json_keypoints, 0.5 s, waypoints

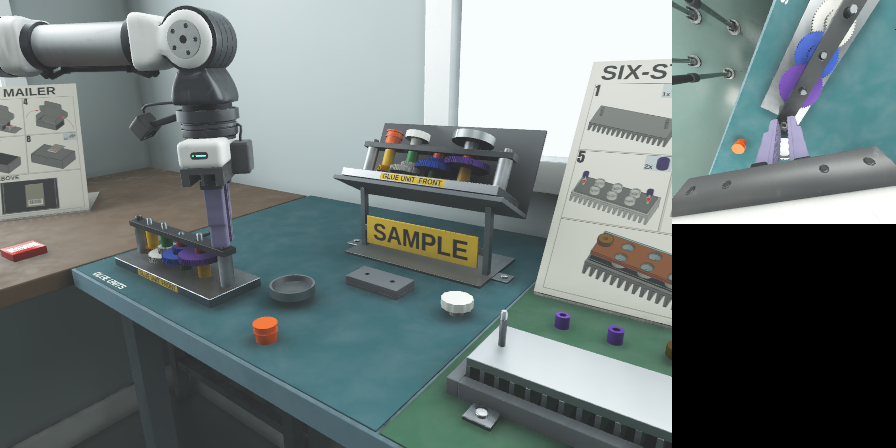R 580 -33 82, 0 0 -100, 86 50 0, 11. Base. Camera 166 -443 269, 82 49 -30, 50 -87 -4
{"arm": {"points": [580.2, -32.5, 201.7, 566.3, -40.6, 81.8, 593.5, -24.8, 81.7]}, "base": [0.0, 0.0, 0.000]}

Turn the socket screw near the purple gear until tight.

{"arm": {"points": [581.0, -32.4, 201.2, 569.9, -46.7, 81.2, 591.6, -18.6, 81.1]}, "base": [0.0, -0.1, 0.000]}
